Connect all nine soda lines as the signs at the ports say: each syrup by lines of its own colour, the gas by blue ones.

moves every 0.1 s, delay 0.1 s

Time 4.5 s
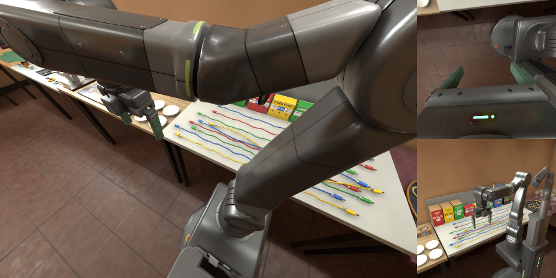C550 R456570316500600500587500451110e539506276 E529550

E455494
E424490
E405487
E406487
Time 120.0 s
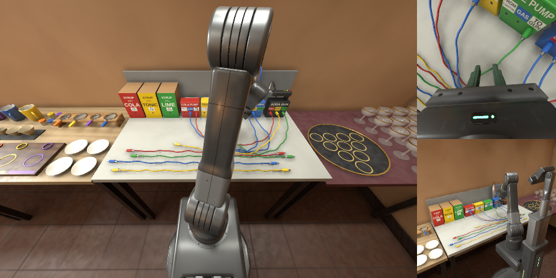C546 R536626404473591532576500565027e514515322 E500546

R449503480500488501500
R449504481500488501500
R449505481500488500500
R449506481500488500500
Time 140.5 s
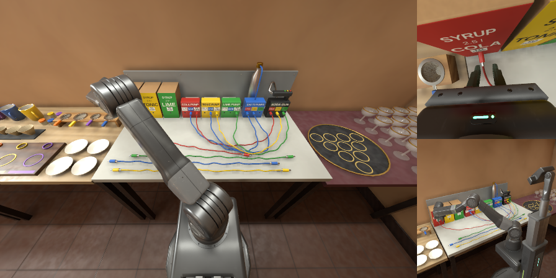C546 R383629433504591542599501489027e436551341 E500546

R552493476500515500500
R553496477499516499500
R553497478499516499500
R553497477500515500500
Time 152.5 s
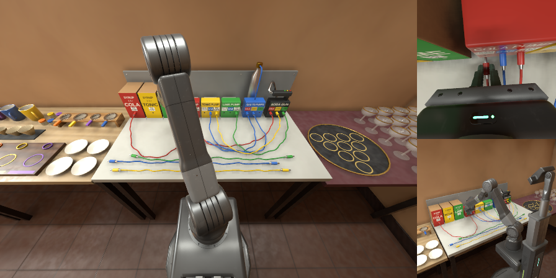C546 R462638438500590543600500501013e476527342 E500546

R501500511502499500500
R501500513
R500500513503500500500
R500501515504500500500
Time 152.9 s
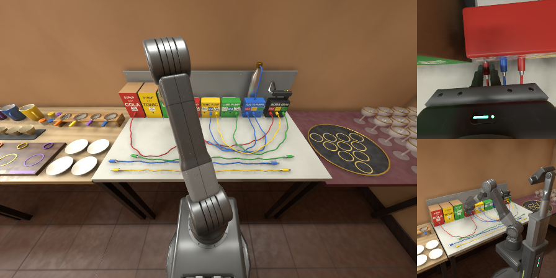C546 R462638442499590543600500502013e476529345 E500546

R500502518505500500500
R500502515
R500501513
R500500505502500500500
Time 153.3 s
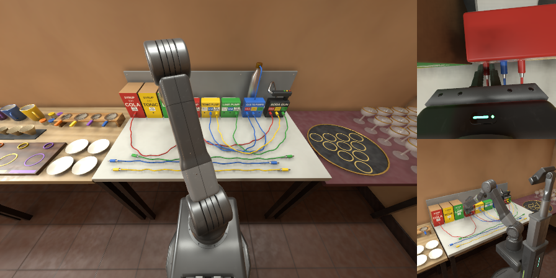C546 R462638444500590544600500501013e476530347 E500546

R501498498500500500500
R501497496
R501497496500500500500
hold
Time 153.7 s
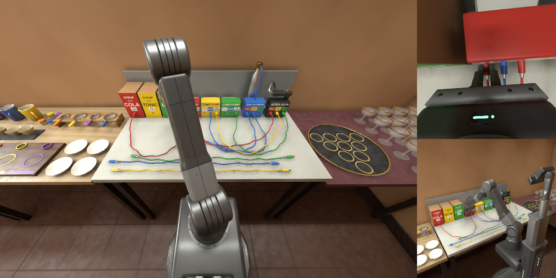C546 R462638442500590543600500501013e476529344 E500546

hold
R501497497500500500513
hold
hold
hold
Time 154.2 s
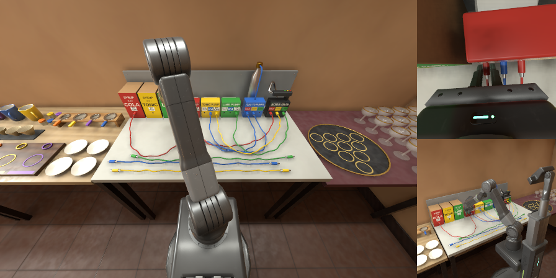C546 R462638441500590543600500501026e476529344 E500546

R500498498500499500500
R500484488500496500500
R498470476500492500500
R491470466500487500500
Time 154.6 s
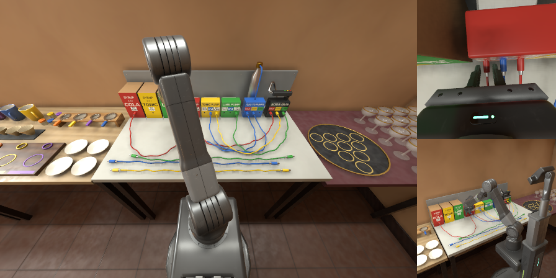C546 R462635439499590543600500504026e477527341 E500546

R483479462500484500500
R477488460500482500500
R474493459499481500500
R473495459499481500500
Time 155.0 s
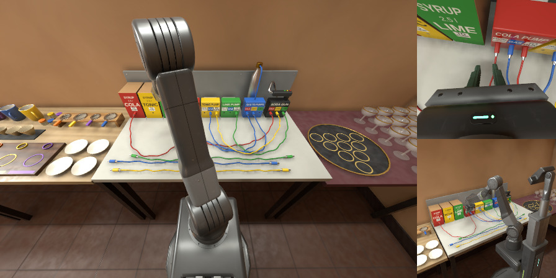C546 R455625424489590542597500526026e480518327 E500546

R473496458500482500500
R473498458500482500500
R473500458499481500500
R473502459499481501500
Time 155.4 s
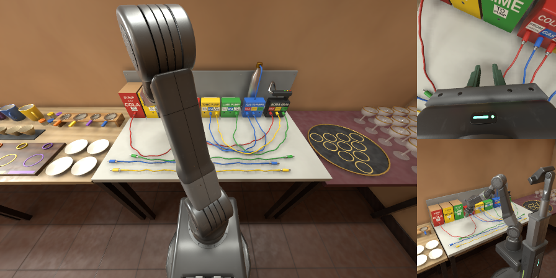C546 R443624406479590537586499552026e481514316 E500546

R473503459499482501500
R473504459500482500500
R473507459500481500500
R473509459499481500500
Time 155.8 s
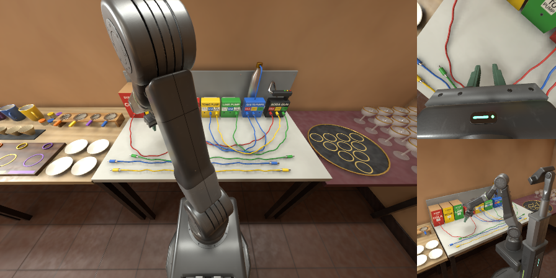C546 R431626389469590529568499573026e481512309 E500546

R474510460499481500500
R474510460499481500500
R474511460500482501500
R477510464500484501500
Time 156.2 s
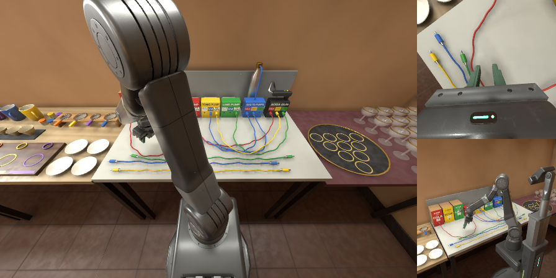C546 R419630371463591519544500590026e478512305 E500546

R481508469499486500500
R489505482499491500500
hold
hold
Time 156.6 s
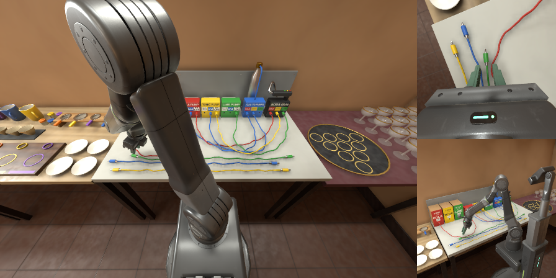C546 R410634359459591511526500597026e475512304 E500546

R501499500
R500501500500499500500
R496511500500495500500
R492522501500490500500
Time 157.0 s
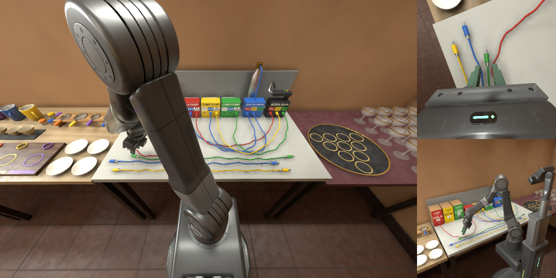C546 R410634359459591510525500597026e475512304 E500546

R491523502500489500500
R492518501500492501500
R492518500500496501500
R492519500500498500500
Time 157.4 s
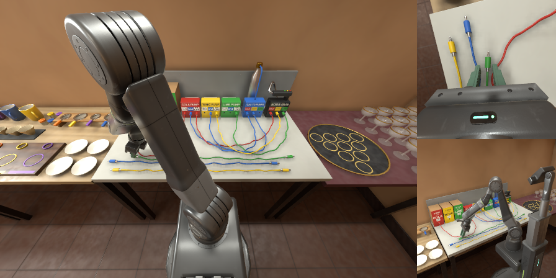C546 R406643359458591505511500599026e467516311 E500546

R495513500
R499504500
hold
hold
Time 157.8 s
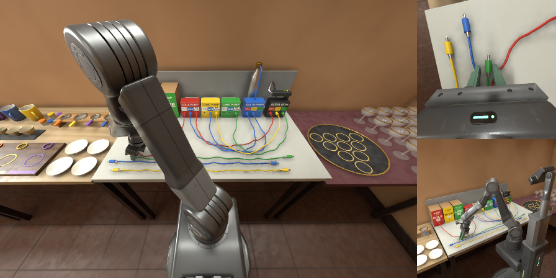C546 R404648359458591503509501600026e462519314 E500546

hold
R499504500501501500473
hold
hold
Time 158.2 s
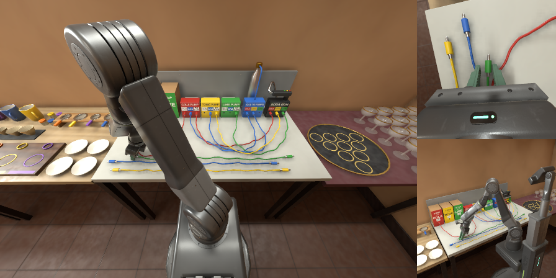C546 R404648359458591503509501600026e462519314 E500546

hold
hold
hold
hold
hold
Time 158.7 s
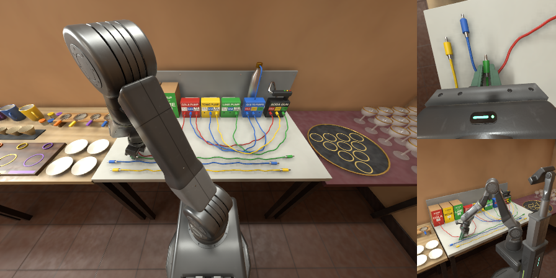C546 R404648359458591504510500600014e462519314 E500546

R502485500500505500500
R505469501500511500500
R510463508500515501500
R513468517500518501500
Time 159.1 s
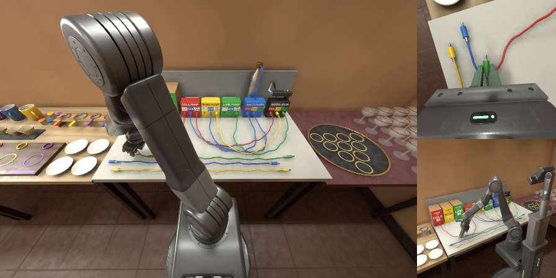C546 R405640360459591509520500598014e467516310 E500546

R515478527500519500500
R517487532501519500500
R518493536501519500500
R518494536501519500500
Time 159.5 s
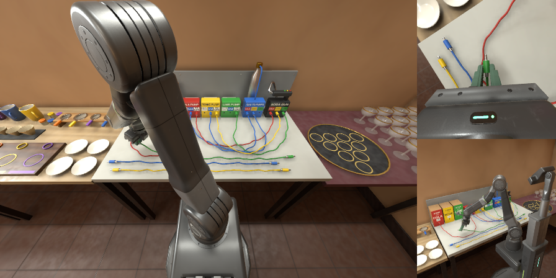C546 R412631372462590520547500588014e474513307 E500546

R518496536501519500500
R518497536501519500500
R518498536500519500500
R518499536500519500500
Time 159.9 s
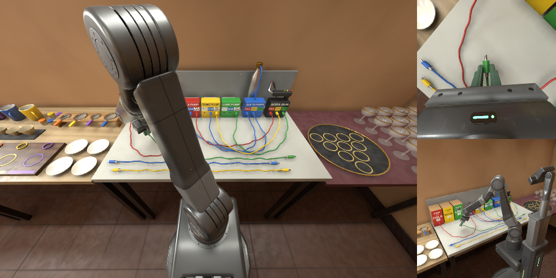C546 R419630388469590530570500571014e474514311 E500546

R519500536501519500500
R518501536501519500500
R518503536501519500500
R518504536501519500500
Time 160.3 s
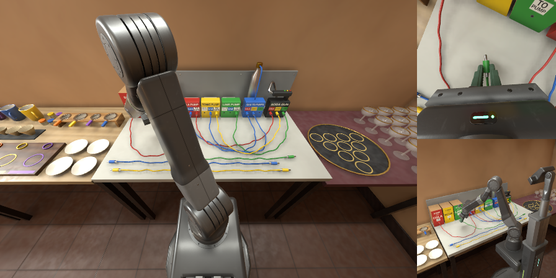C546 R427631404479590538587500549014e472517318 E500546

R518505535501519500500
R518505534501519500500
R517505533501518501500
R514506531500517501500
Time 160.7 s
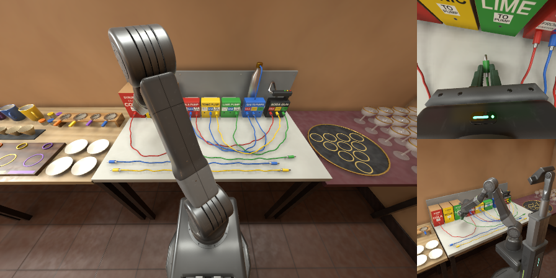C546 R434633419491590543598500522014e469522328 E500546

R510508526500514500500
R506508521501511500500
R503508517501508500500
R501508514
